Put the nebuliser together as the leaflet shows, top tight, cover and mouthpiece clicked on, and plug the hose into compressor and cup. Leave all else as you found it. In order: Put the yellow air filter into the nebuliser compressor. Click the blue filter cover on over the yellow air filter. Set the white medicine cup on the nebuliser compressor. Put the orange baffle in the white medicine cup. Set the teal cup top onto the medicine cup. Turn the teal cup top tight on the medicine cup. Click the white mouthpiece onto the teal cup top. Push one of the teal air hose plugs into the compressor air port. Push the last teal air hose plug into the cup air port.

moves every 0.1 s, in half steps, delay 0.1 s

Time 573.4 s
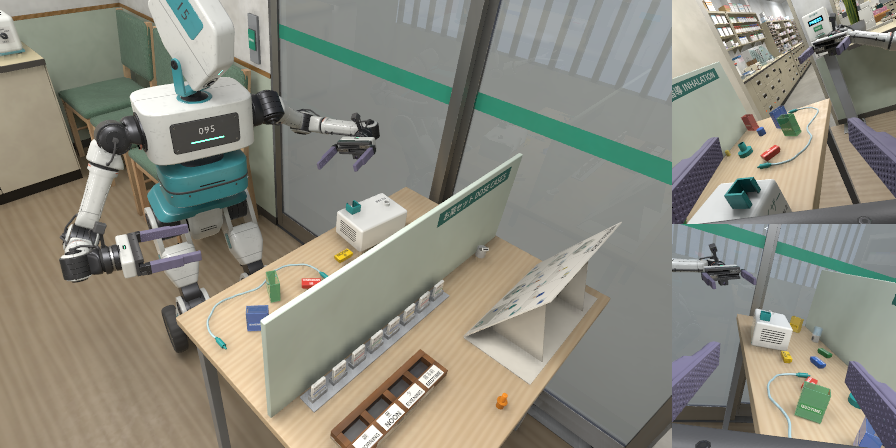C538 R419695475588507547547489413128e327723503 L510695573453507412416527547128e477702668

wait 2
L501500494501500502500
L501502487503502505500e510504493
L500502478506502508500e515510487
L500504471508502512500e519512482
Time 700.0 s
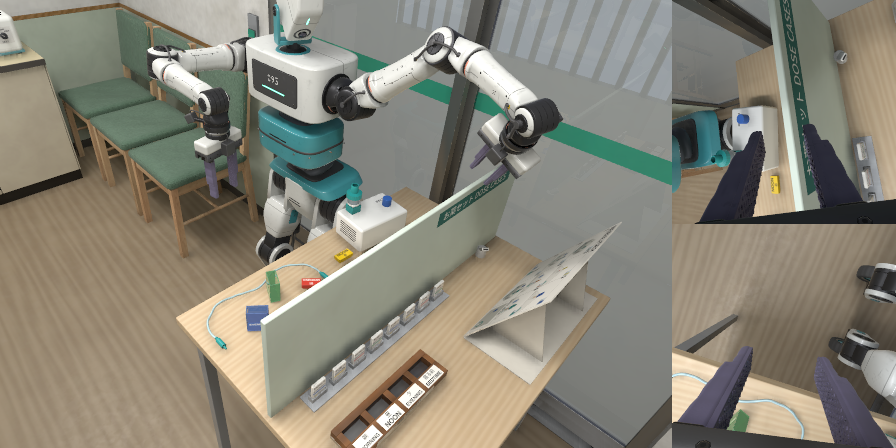C538 R430688523500600500557500582063e382619580 L594641484497581559561548438040e567579512

L582516563501452461496e514500519
L577524565494452463500
L571530567489454465500
L567534568485456468500
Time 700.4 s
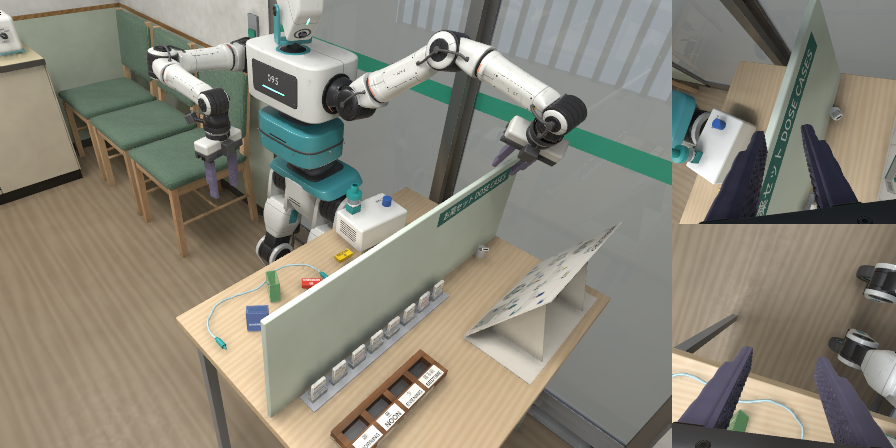C538 R430688523500600500557500582063e382619580 L613643497496580560590529468036e569580515

L560532564484458471500
L545526552486466477500
L533520536490476483497
L517512516495488491497
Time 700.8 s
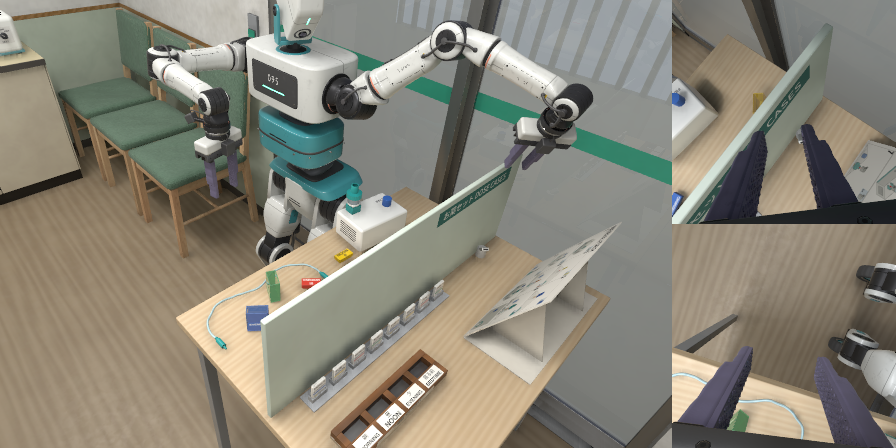C538 R430688523500600500557500582063e382619580 L627651512496587549600504501036e572576525

L505504504499498497497
L500500500501502498497
hold
L500498500500500500500
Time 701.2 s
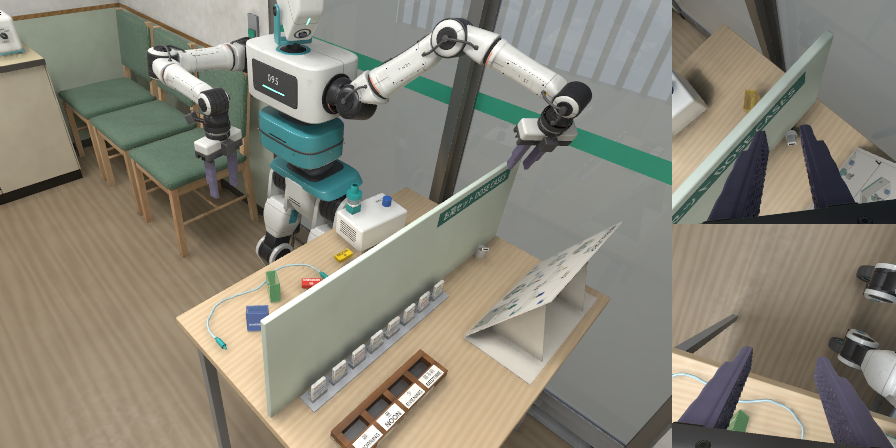C538 R430688523500600500557500582063e382619580 L629652515497588547600500506033e573576527

hold
hold
hold
L500520500
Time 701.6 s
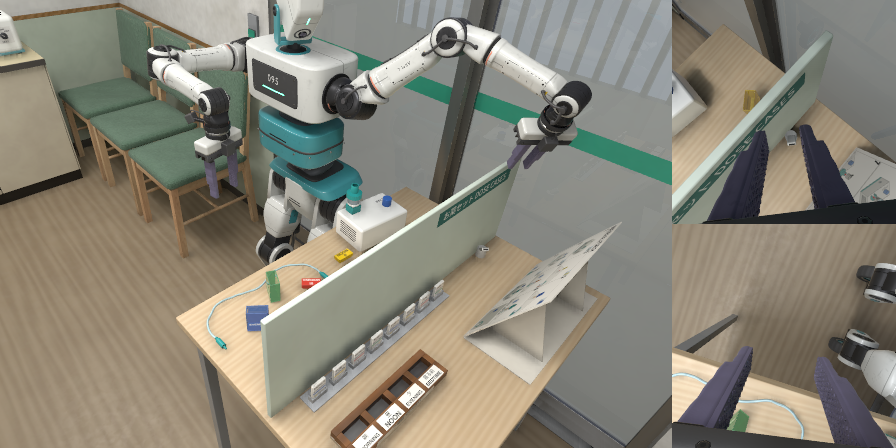C538 R430688523500600500557500582063e382619580 L629652515497588547600500506033e573576527

L500542500
L500566500
L500584500502502501500
L500594500e524532490
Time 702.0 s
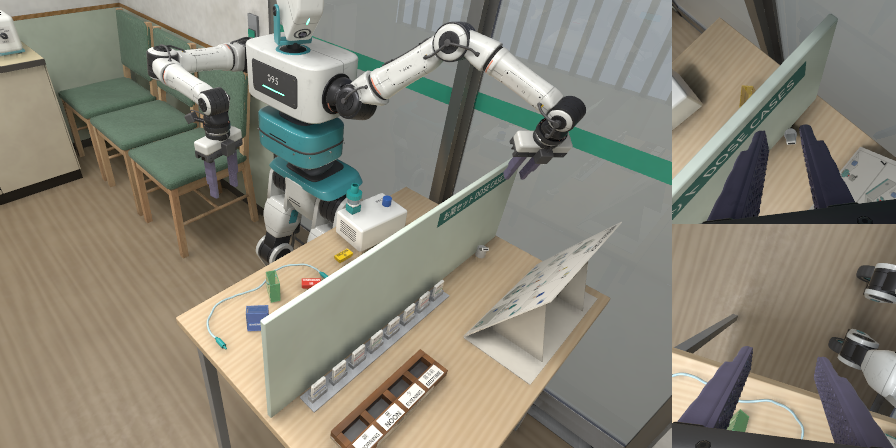C538 R430688523500600500557500582063e382619580 L629663515497588547600500506033e574578526

L500594500
L500594500500502500500
L500594500
L500594500
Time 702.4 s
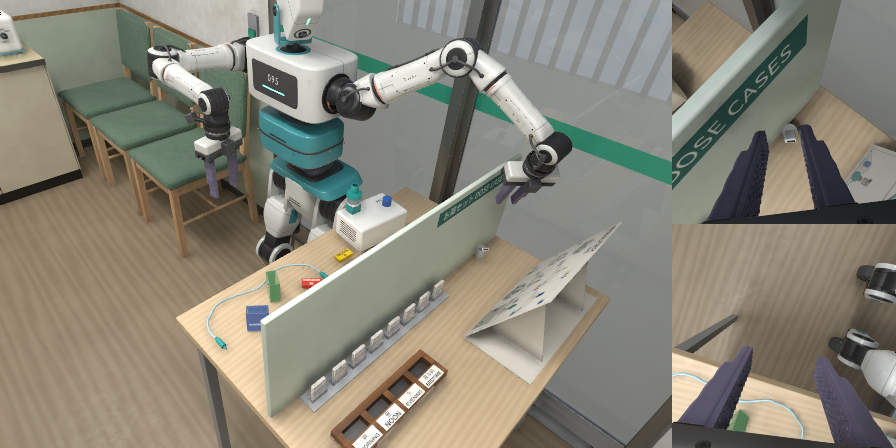C538 R430688523500600500557500582063e382619580 L629683515497588548600501505033e579586523

L500594500501502498500
L501594498e519552480
L499594497
L500590500500502500500
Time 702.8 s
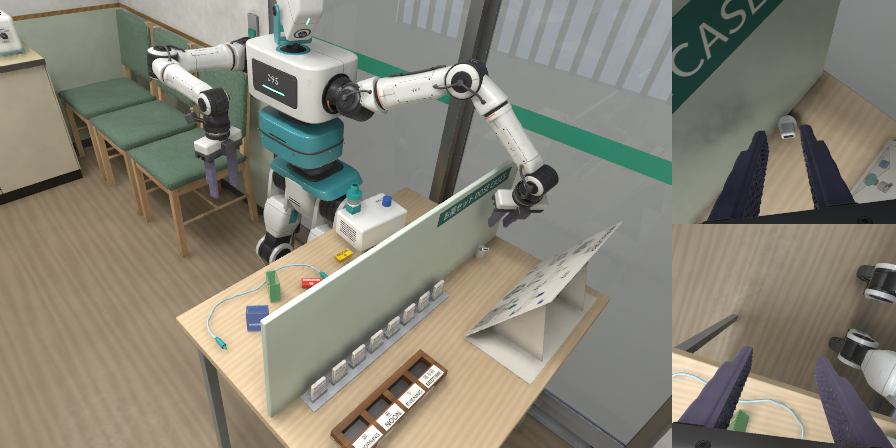C538 R430688523500600500557500582063e382619580 L629704515498587549600500504033e583596518

L502584501
L500566500
L500544500
L500520500
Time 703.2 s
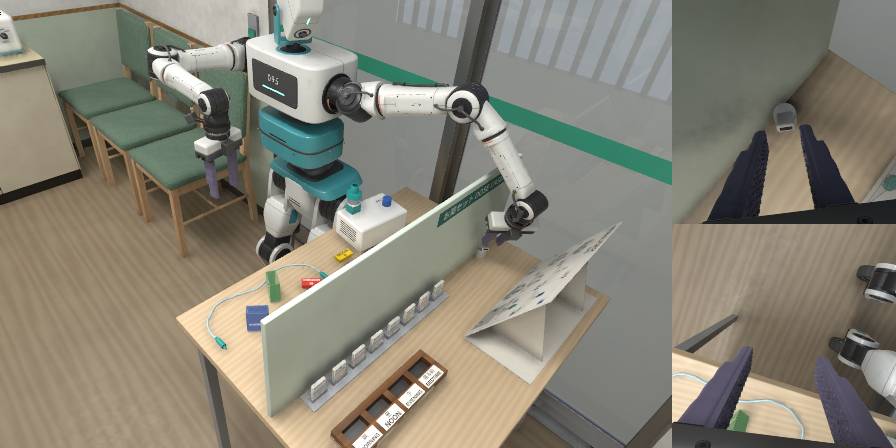C538 R430688523500600500557500582063e382619580 L629721515498587549600500503033e585609512

L500506500
hold
hold
L500516504
L502532510
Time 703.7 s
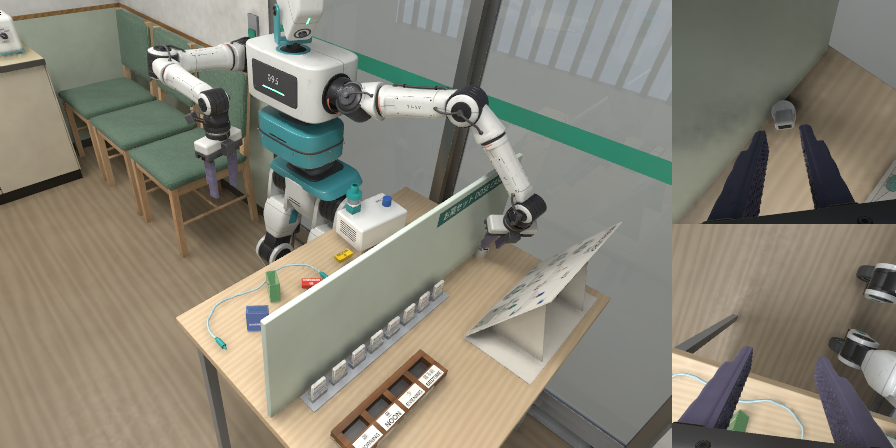C538 R430688523500600500557500582063e382619580 L629723515498587549600500503033e585611511

L502536512
L500532511
L500528511498500499500
L501524513e504516500
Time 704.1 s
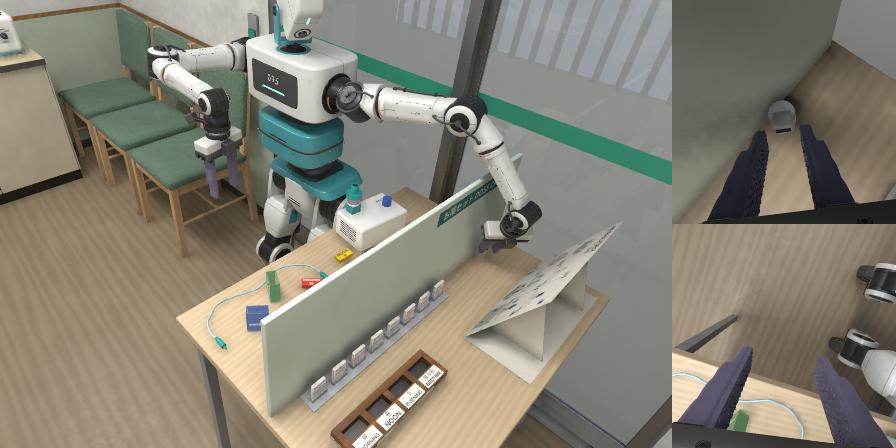C538 R430688523500600500557500582063e382619580 L629730517498587549600500503033e585616509

L499524513e504514502
L500522511
L499512506
hold
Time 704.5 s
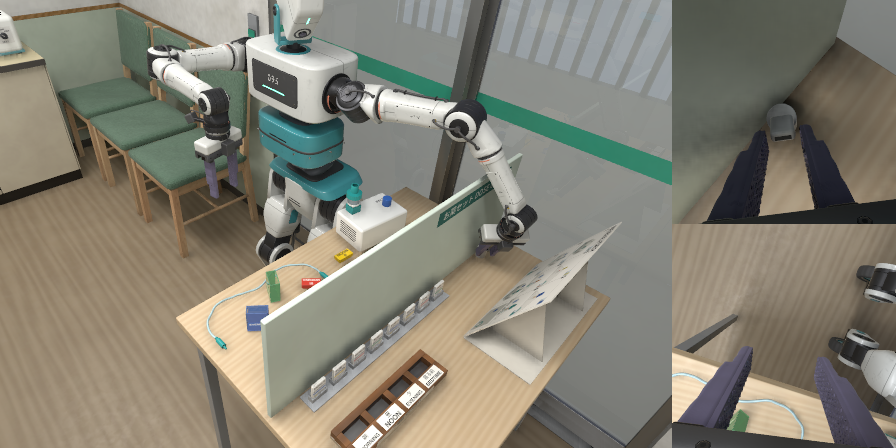C538 R430688523500600500557500582063e382619580 L629735520498588548600500503033e586619509

L500500500
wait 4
L500500500500500500484
hold
hold
hold
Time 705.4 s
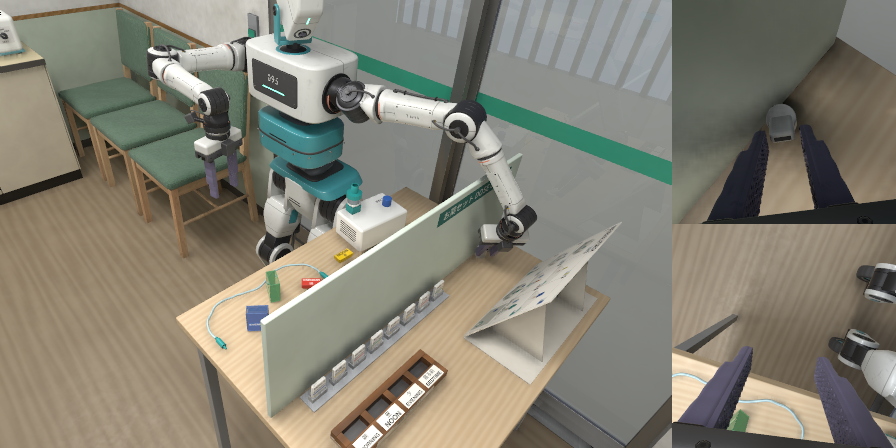C538 R430688523500600500557500582063e382619580 L629735520499588548600500503033e586619509

hold
hold
L501494498
L505482493500500500492
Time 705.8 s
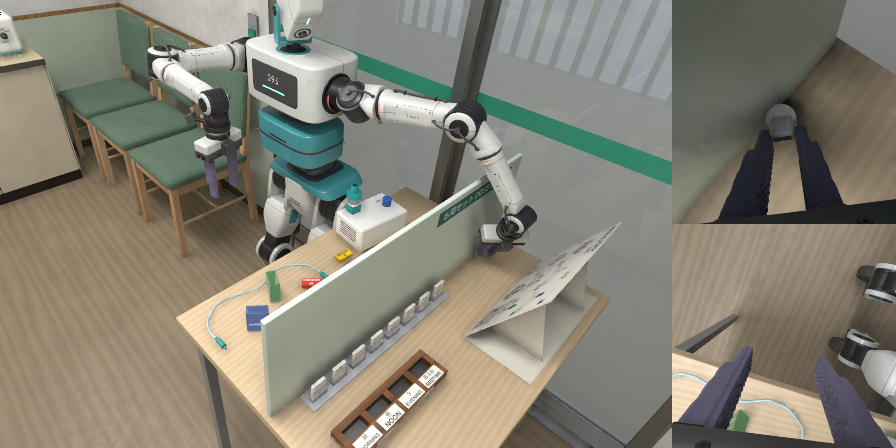C538 R430688523500600500557500582063e382619580 L629735520499588548600500503023e586619509

L505466489
L501450483
L495438481
L494432482
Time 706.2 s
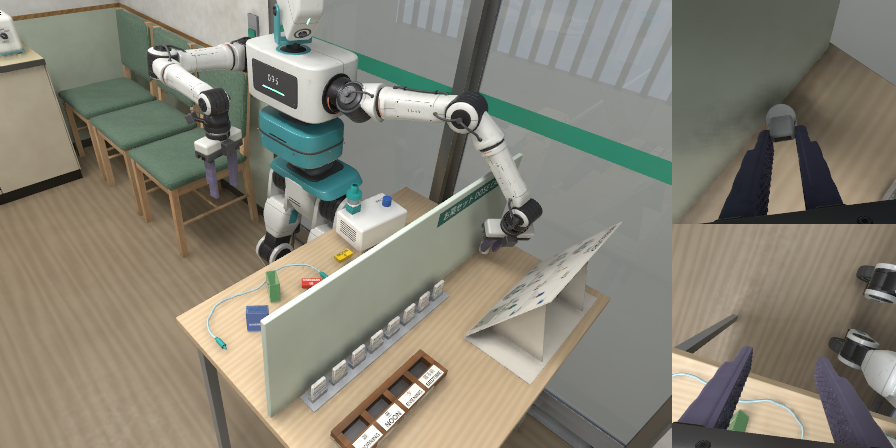C538 R430688523500600500557500582063e382619580 L630726517499588548600500503023e586614510

L495422487e497446523
L495408491e494438530
L495398496e489434530
L496396498e484436528
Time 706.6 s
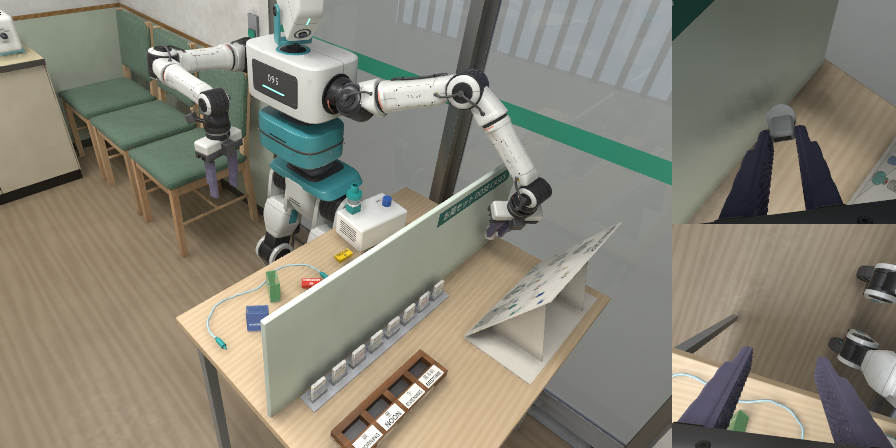C538 R430688523500600500557500582063e382619580 L629708514499588548600499503023e584602515

L496396498e482442527
L497398497e479448524
L495396496e478452521
L497396497e476456520
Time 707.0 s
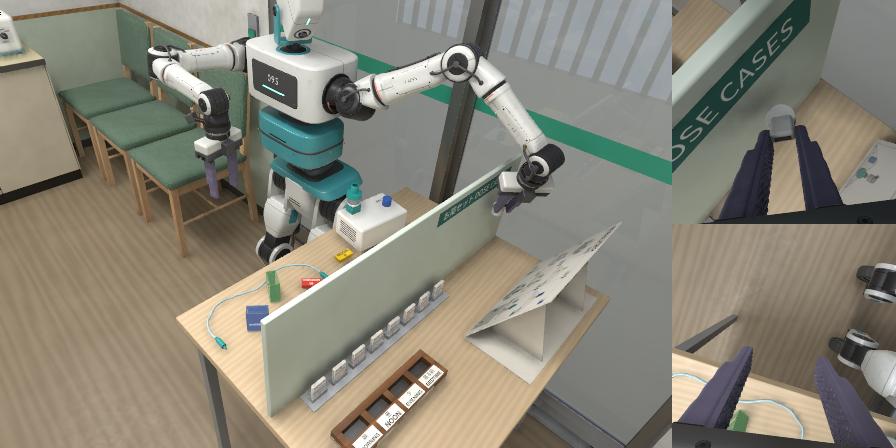C538 R430688523500600500557500582063e382619580 L628685514499588548600500503023e580588521

L496396498e477460518
L496396498e477464514
L497398497e478470510
L497404497e479476508
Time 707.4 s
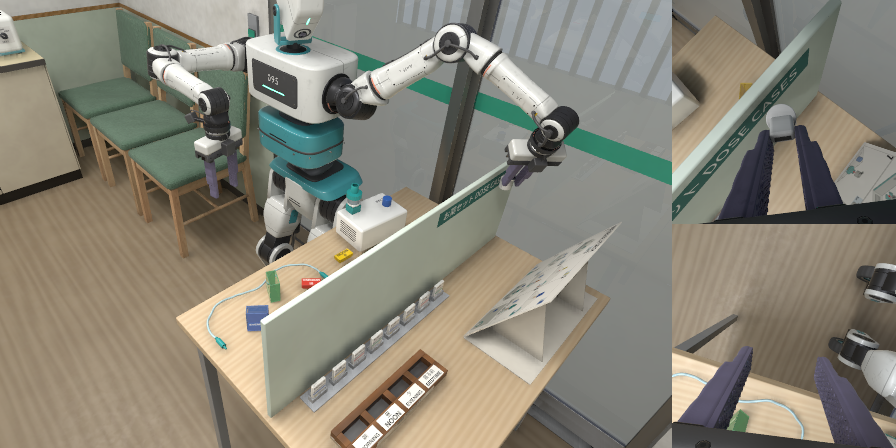C538 R430688523500600500557500582063e382619580 L628662513499588548600500503023e575578526

L496420498e485482505
L498444499
L498468499
L500488500
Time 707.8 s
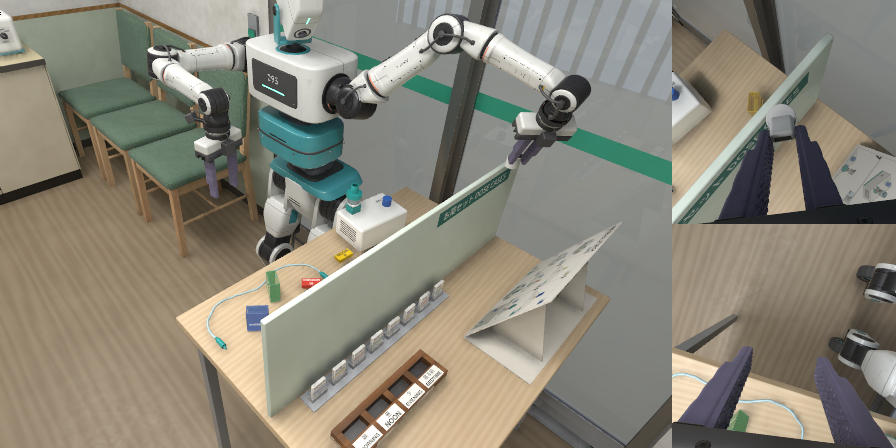C538 R430688523500600500557500582063e382619580 L627647512499588548600500503023e571574527

hold
hold
hold
R486502512499494502500 L491498481504512506500
R470506524500486504495 L480496461507526514500
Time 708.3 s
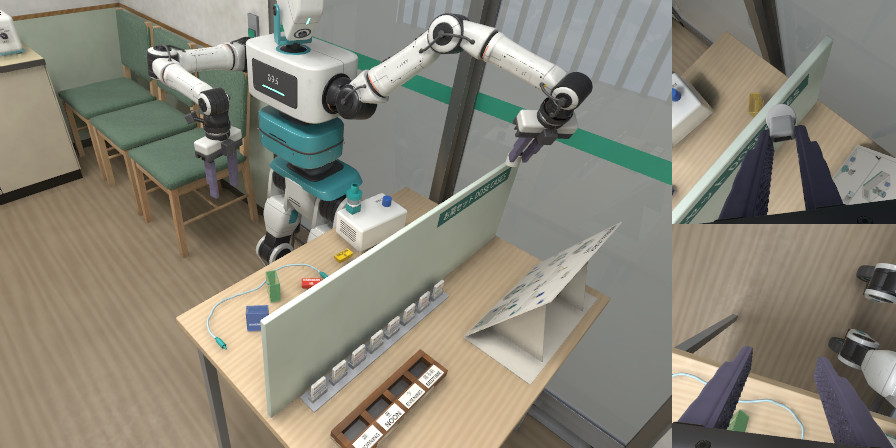C538 R430688523500600500557500582063e382619580 L627646512498588548600500503023e571574527

R450510542501476507500 L467496440510540522500
R433514556501468509491 L456496429511550526500
R421514564500462511500 L448496432509556530500
R417514567501460513496 L443494439505558530500
